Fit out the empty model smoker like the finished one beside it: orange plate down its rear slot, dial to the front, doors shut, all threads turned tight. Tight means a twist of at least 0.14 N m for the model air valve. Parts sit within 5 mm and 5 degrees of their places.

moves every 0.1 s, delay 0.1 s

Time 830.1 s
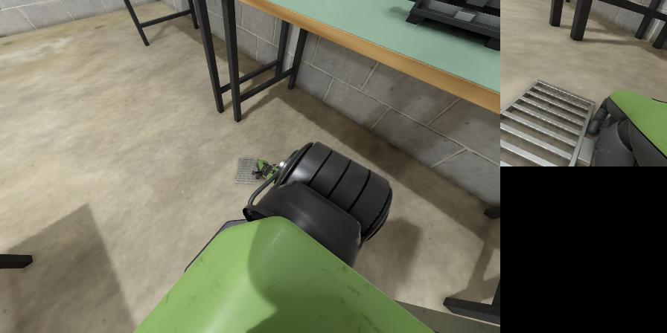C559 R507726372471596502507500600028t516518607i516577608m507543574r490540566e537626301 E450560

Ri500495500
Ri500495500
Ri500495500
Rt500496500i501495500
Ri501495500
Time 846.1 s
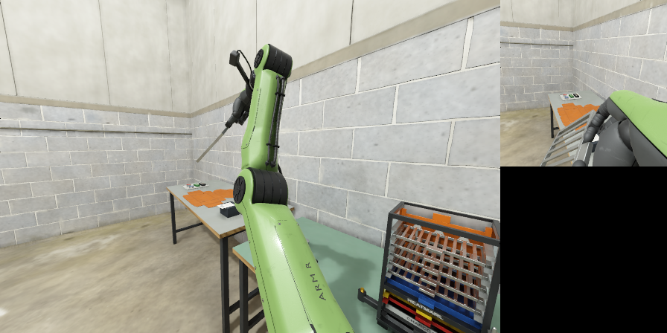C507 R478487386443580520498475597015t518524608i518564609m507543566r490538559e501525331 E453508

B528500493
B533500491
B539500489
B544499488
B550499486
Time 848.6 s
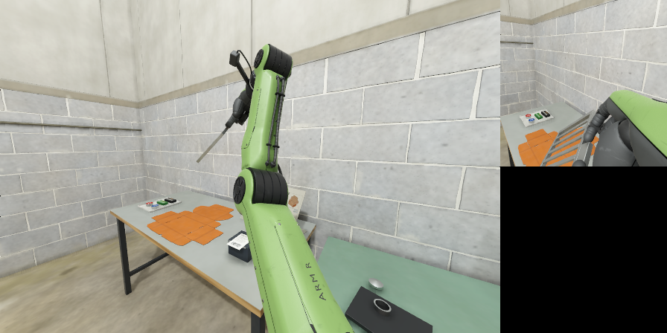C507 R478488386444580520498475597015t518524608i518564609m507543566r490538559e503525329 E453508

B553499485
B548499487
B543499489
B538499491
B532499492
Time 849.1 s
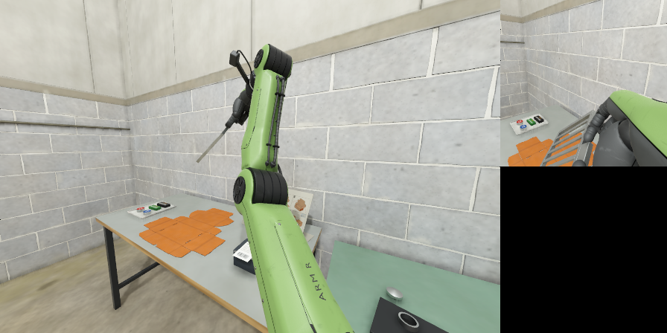C507 R478488386444580520498475597015t518524608i518564609m507543566r490538559e502525330 E453508

B526500494
B520500496
B514500497
B508500497
hold
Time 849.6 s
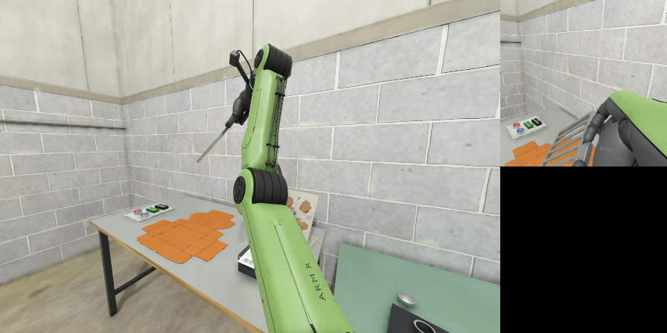C507 R478488386444580520498475597015t518524608i518564609m507543566r490538559e502525331 E453508

hold
hold
hold
hold
hold
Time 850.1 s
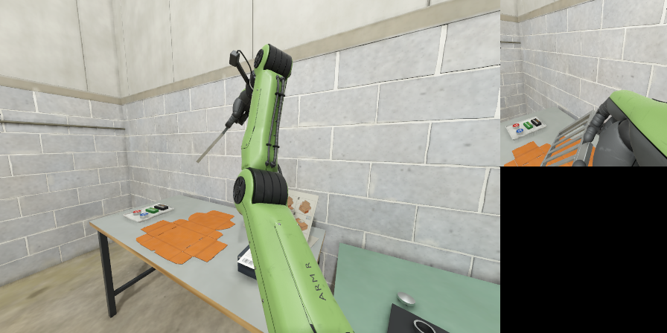C507 R478487386444580520498475597015t518524608i518564609m507543566r490538559e501525331 E453508

B500500497
B500500491
B500500482
B500500473
R502499500 B500500466
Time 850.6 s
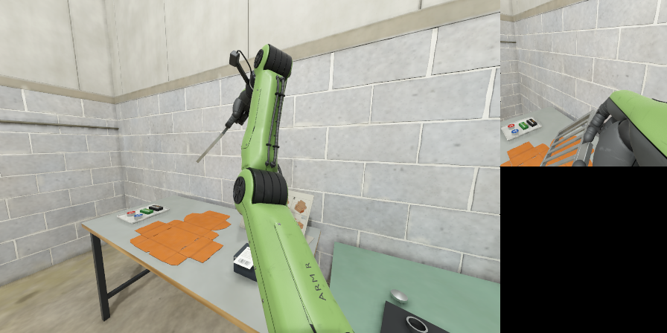C507 R478487386444580520498475597015t518524608i518564609m507543566r490538559e500525331 E453508

B500500459
B500500453
R501499499 B500500447
B500500441
B500500435
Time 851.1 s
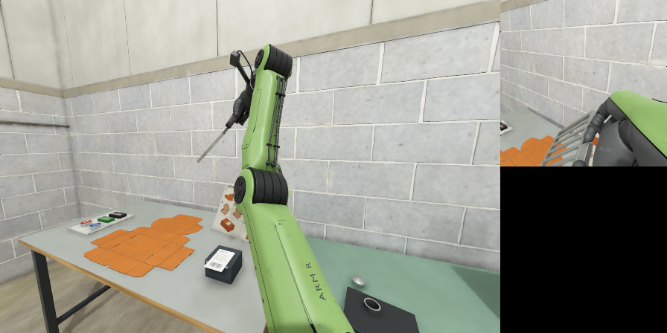C507 R479487386444580520498475597015t518524608i518564609m507543566r490538559e499525331 E453508

R501499499 B500500429
B500500425
B500500421
B500500418
B500500415
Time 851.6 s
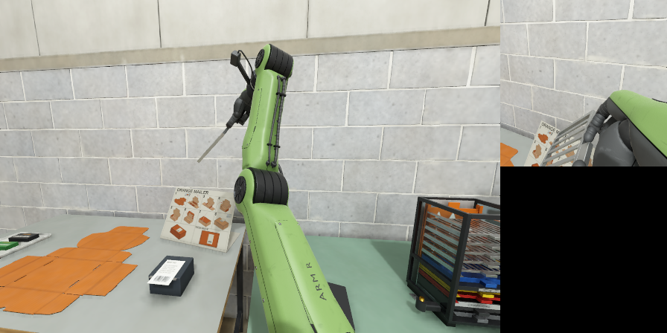C507 R479487386444580520498475597015t518524608i518564609m507543566r490538559e498525331 E453508

R501499499 B500500413
B499500411
B499500410
B500500410
B500500411
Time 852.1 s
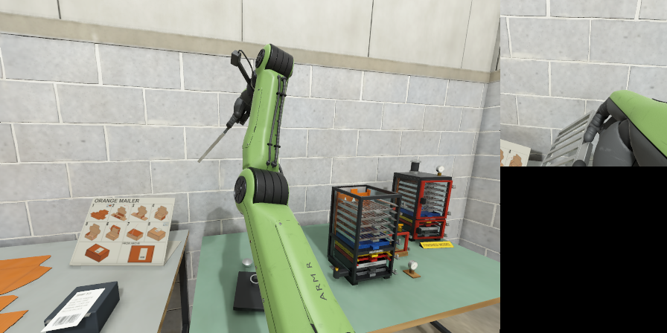C507 R479487386444580520498475597015t518524608i518564609m507543566r490538559e498525331 E453508

R499500500 B500500412
B500500414
B500500417
B500500420
B500500424
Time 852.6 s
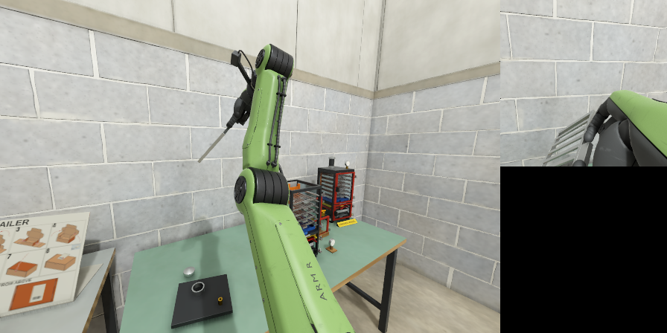C507 R479487386444580520498475597015t518524608i518564609m507543566r490538559e498525331 E453508

B500500428
B500500433
R499499499 B500500438
B500500444
B500500451
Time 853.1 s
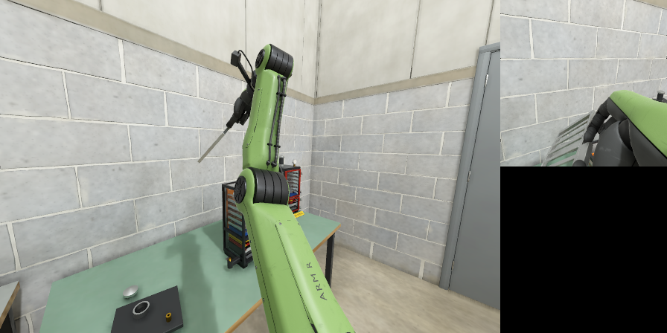C507 R479487386444580520498475597015t518524608i518564609m507543566r490538559e499525331 E453508

R499500499 B500500458
B500500465
R498500499 B499500472
B500500479
B500500487
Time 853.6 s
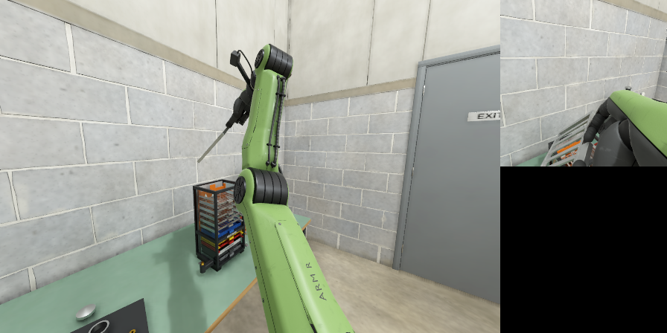C507 R478487386444580520498475597015t518524608i518564609m507543566r490538559e500525331 E453508

R498499499
R498500500
hold
hold
hold
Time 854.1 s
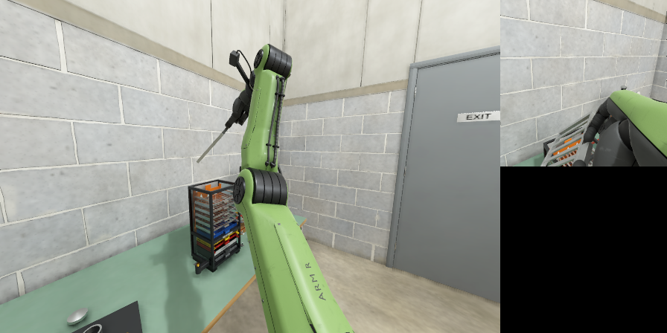C507 R478487386444580520498475597015t518524608i518564609m507543566r490538559e501525331 E453508

R501508508498503501500
R502517517496505502500
R503528528495508503500
R505535534494511503500
R508540536493512504500
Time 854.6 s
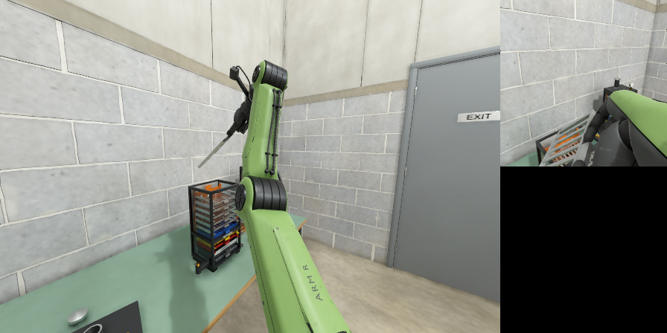C507 R479496394443580520507480598015t518524608i518564609m507543566r490538559e502529334 E453508

R510540535493513503500
R512541533494513503500
R514542532495513503500
R516543531495514502500
R518543529495514502500
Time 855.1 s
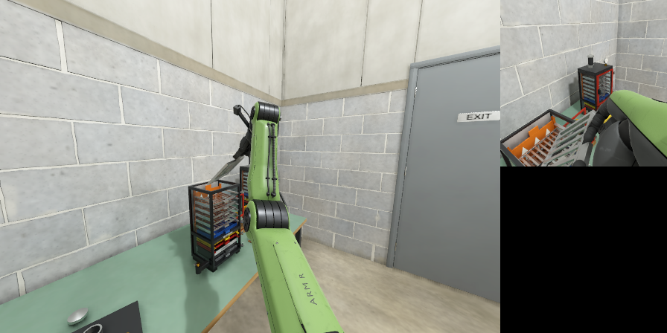C507 R485517412444579524530492595015t518524608i518564609m507543566r490538559e505544341 E453508

R520542527496514502500
R520538524497513501500
R517530518498510501500
R512521511499507500500
R507511505500504500500
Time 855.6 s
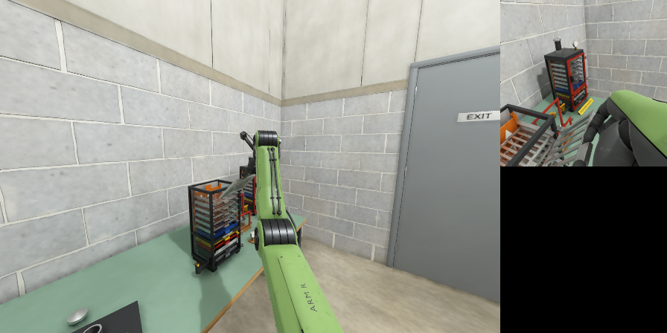C507 R494536424448580531550499587015t518524608i518564609m507543566r490538559e511558345 E453508

R503504502500502500500
hold
hold
hold
hold
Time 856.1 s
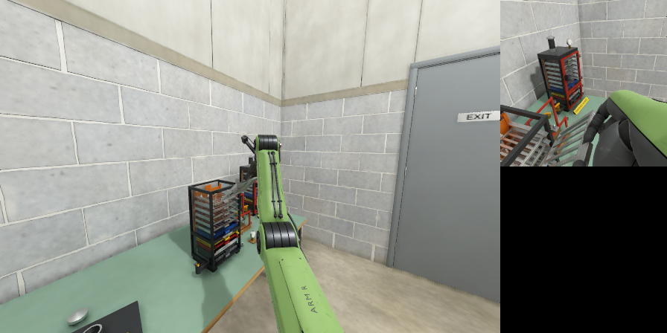C507 R495538425449580532552499585015t518524608i518564609m507543566r490538559e513560346 E453508

R499499499
R499498498
hold
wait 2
R495501504501501501500
R490503508502501503500
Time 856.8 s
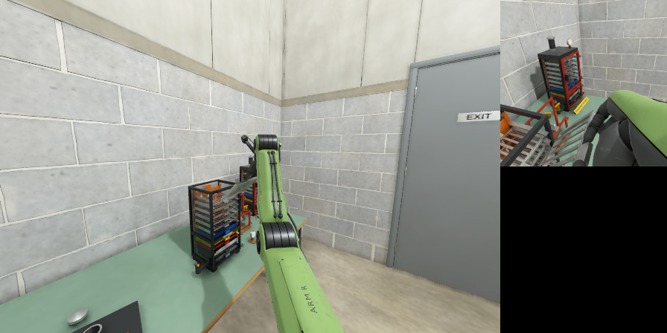C507 R495538425449580532552499585015t518524608i518564609m507543566r490538559e513560346 E453508

R487504510502501503500
R488504510502501503500
R489504509502501503500
R490503508502501503500
R493501505502501502500
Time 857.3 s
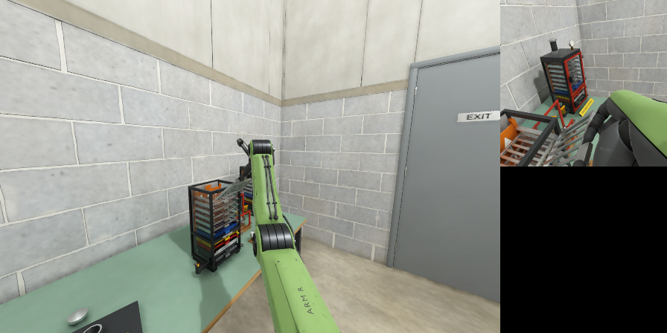C507 R489540430446576535554499584015t518524608i518564609m507543566r490538559e510562346 E453508

R496500502
hold
hold
hold
R500502500
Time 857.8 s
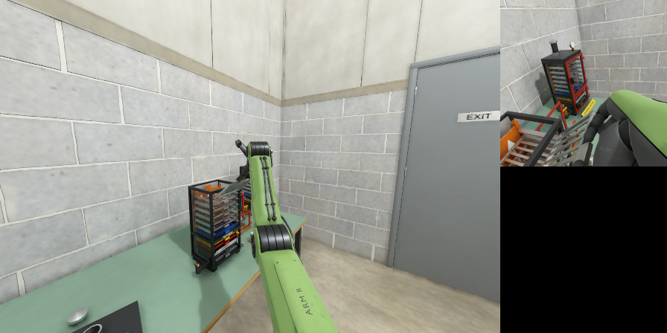C507 R488541431445575537554499584015t518524608i518564609m507543566r490538559e510562345 E453508

R500504500
R499504501
R499501503
R498500503501500501500
R498499502501501502500
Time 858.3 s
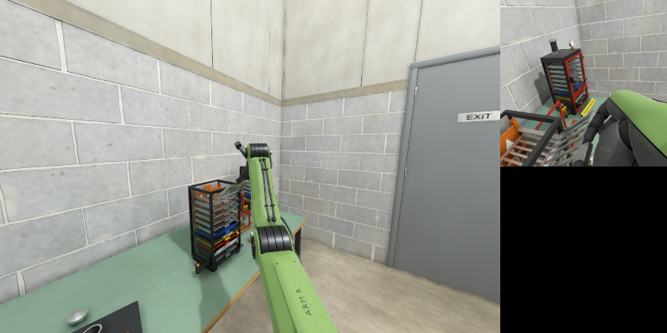C507 R487542432445575537555499584015t518524608i518564609m507543566r490538559e510563346 E453508

R497500501501502502500
R497500500501502502500
R497500500502501502500
R497499500502501502500
R496500500
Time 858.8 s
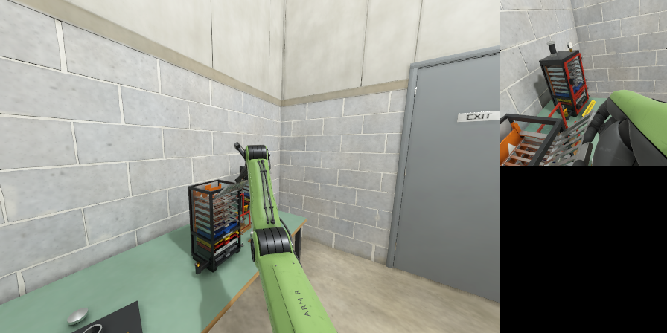C507 R486542433444573540557499582015t518524608i518564609m507543566r490538559e509564346 E453508

R496500500501501502500
R496501500501501502500
R497501500502502502500
R497502500
R498503500
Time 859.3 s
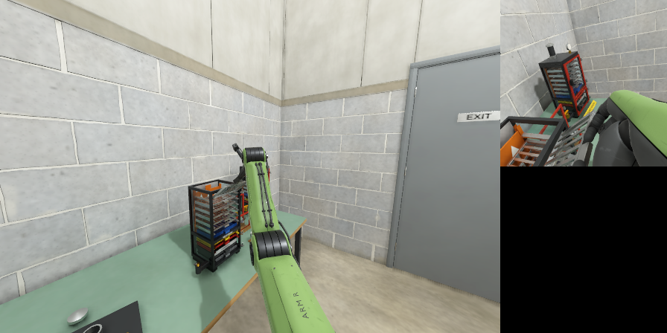C507 R484543433443570543559498581015t518524608i518564609m507543566r490538559e509567346 E453508

R500507499499500499500
R502510497497500497500
R505513496497500496500
R505514495497500495500
R504511497497500496500
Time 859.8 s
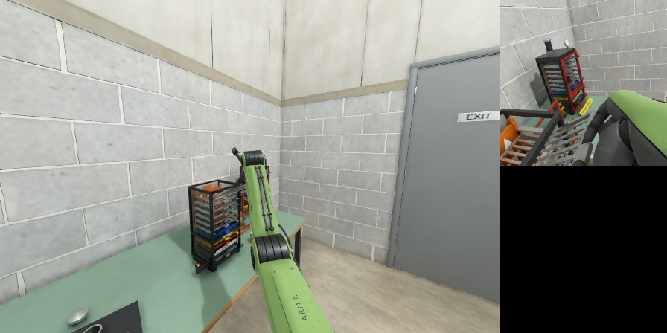C507 R485548432446574541559499581015t518524608i518564609m507543566r490538559e509569346 E453508

R502506498
hold
hold
R500500500
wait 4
R500501500
hold
hold
hold
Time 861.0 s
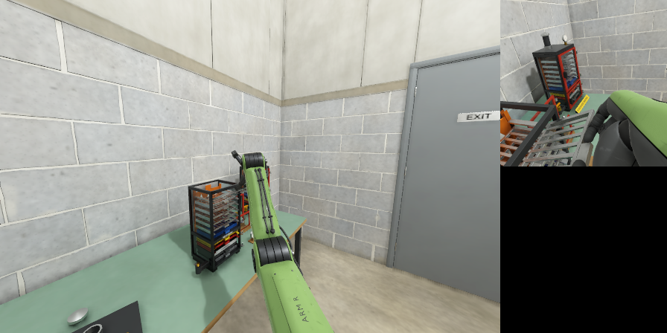C507 R486551432448576539559499581015t518524608i518564609m507543566r490538559e510571346 E453508

R499508500499500498500
R498517501498500496500
R495522503
R493520506
R489515508501500500500
R486511509502500502500
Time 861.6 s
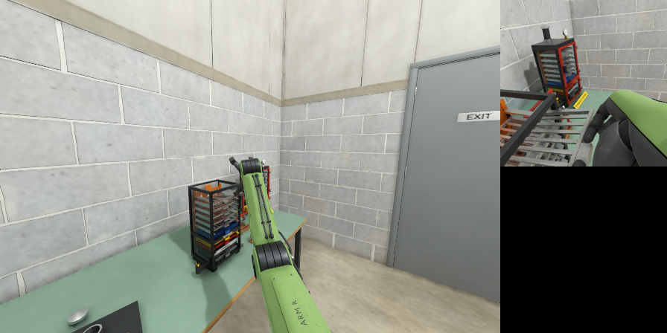C507 R485558433451578538559498581015t519524608i518564609m507543566r490538559e510575346 E453508

R484509510503500504500
R485507511503500504500
R485505511504500505500
R485503511504500505500
R485502510504500505500
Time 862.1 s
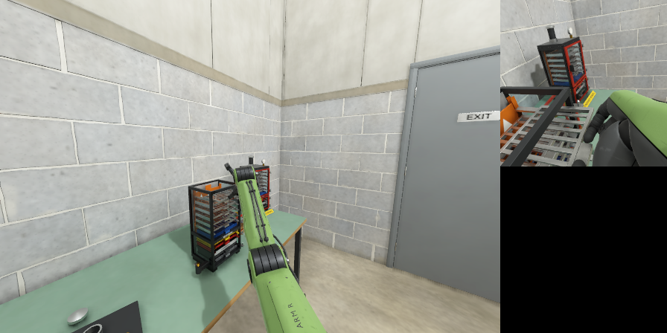C507 R477562439446573541559498581015t519524608i518564609m507543566r490538559e507577345 E453508

R487501510504500505500
R488501509504501505500
R488501509504500505500
R487501508504500505500
R488501508504500505500
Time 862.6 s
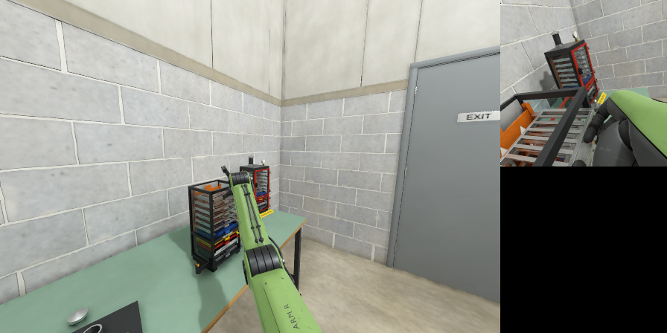C507 R470563444440565546559498581015t518524608i518564608m507543566r490538559e504577344 E453508

R489501507504501505500
R491501507504500505500
R494501504
R497501502501500501500
hold
